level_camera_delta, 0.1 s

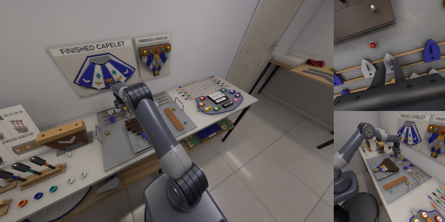R -307 617 586, 0 100 -1, -88 0 -47, 21. Base. Camera 675, 0 72 70, 100 0 0

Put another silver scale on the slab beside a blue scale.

R500510500 B500500500
